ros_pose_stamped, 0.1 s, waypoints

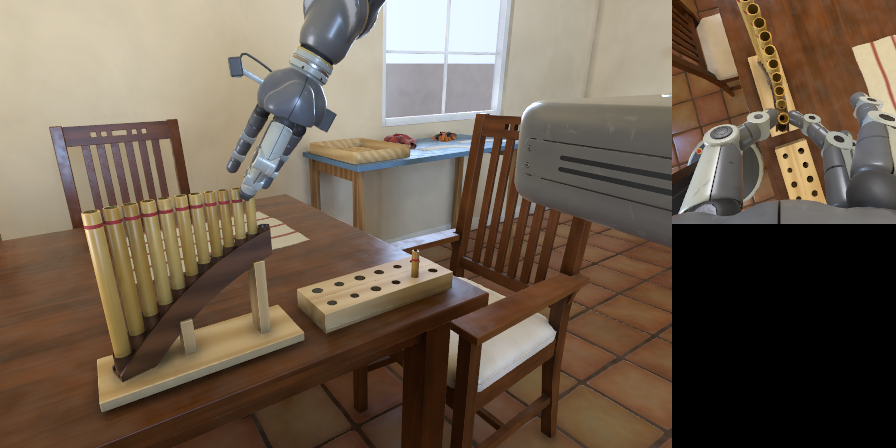R 470 365 269, 7 52 -85, 99 -13 1, 9, tips 0 -18 175, 30 95 176, 0 14 177, -30 95 176. Camera -145 426 402, 90 -28 -32, -31 -95 -3
pose: {position: {x: 0.4704, y: 0.3651, z: 0.2690}, orientation: {x: -0.722, y: -0.637, z: -0.206, w: 0.178}}
gripper: {position: 0.0089}
thumb: {thumb_x: 0.0000, thumb_y: -0.0184, thumb_z: 0.1750}
index: {index_x: 0.0303, index_y: 0.0946, index_z: 0.1763}
middle: {middle_x: 0.0000, middle_y: 0.0139, middle_z: 0.1774}
ring: {ring_x: -0.0303, ring_y: 0.0946, ring_z: 0.1762}

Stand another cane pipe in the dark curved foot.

pose: {position: {x: 0.4708, y: 0.3648, z: 0.2542}, orientation: {x: -0.722, y: -0.636, z: -0.206, w: 0.177}}
gripper: {position: 0.0000}
thumb: {thumb_x: 0.0000, thumb_y: -0.0053, thumb_z: 0.1697}
index: {index_x: 0.0303, index_y: 0.0944, index_z: 0.1764}
middle: {middle_x: 0.0000, middle_y: -0.0064, middle_z: 0.1681}
ring: {ring_x: -0.0303, ring_y: 0.0947, ring_z: 0.1761}
